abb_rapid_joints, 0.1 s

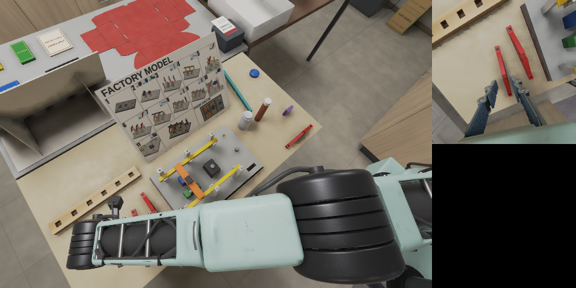R joints -60 67 -4 61 5 52 66, 368 545 70, -1 0 -100, -19 -98 0, 36. Torso joints 455. Base. Camera 283 408 741, 24 -32 -92, -63 -77 10
MoveAbsJ [-59.9,67.1,-3.8,60.8,5.1,52.3,66.2], vmax, fine, tool0;
g_MoveTo 36.0;
Set_torso [454.9];
Set_base [0.0,0.0,0.0];

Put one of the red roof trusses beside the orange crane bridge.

MoveAbsJ [-59.8,68.6,-3.9,60.5,5.2,51.2,66.5], vmax, fine, tool0;
